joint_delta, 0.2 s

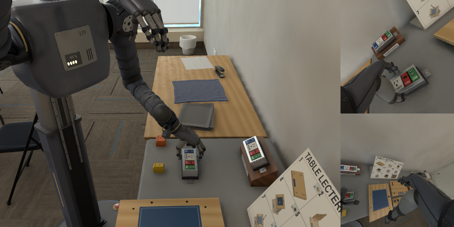R joints 128 12 -84 115 -87 96 -76, 370 47 1311, 0 0 -100, 100 0 0, 96, tips 15 -12 123, 21 106 124, 4 106 125, -13 107 122, -28 104 102. L joints -17 21 -20 114 -22 -75 67, 369 253 796, 0 1 -100, -80 -60 0, 59, tips 15 -9 124, 24 -83 125, 5 -83 125, -11 -43 56, -22 -42 51. Torso joints 810. Base. Camera 869 -493 1517, -54 68 -50, 79 61 -2

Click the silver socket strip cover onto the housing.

R500500500501500500501500 L490500504572503441474518t500507500i500490500m501490500r500502506l500501503 B500500500
